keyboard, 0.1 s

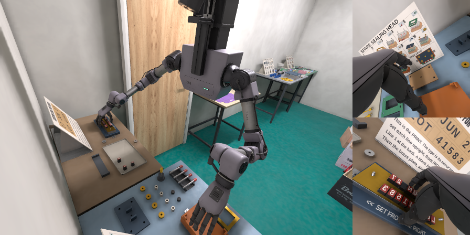R -494 747 1104, -1 100 1, -77 0 -64, 76, tips 15 1 124, 25 92 126, 5 92 125, -11 40 65, -27 38 59. L 148 596 344, 0 100 0, 69 0 72, 96, tips 15 12 123, 26 -105 124, 5 -106 125, -16 -106 122, -40 -102 103. Base. Camera 795, 4 51 86, 100 -8 0

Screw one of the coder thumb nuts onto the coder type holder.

R> r2 x1 thumb 0 1 0 ring 0 0 1
